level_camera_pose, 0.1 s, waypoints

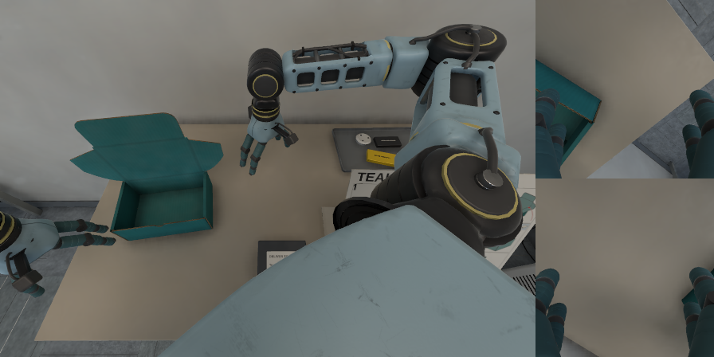R -5 446 368, 0 100 0, -71 0 -70, 112, tips 19 -66 131, 19 66 131, -19 66 131, -19 -66 131. L -388 438 93, 0 100 -1, -72 0 -70, 112, tips 19 66 131, 19 -66 131, -19 -66 131, -19 66 131. Base. Head -40 57. Camera 608, 0 84 54, 100 0 0
R499611342500600500429500430112t500500500i500500500m500500500r500500500 L403610273500600499428500430112t500500500i500500500m500500500r500500500 B500500500 E500500

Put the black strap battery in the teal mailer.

R502613343500600500429500430104t500509500i500492500m500491500r500509500 L403609274500600500428500430112i500500499m500500499 E501500
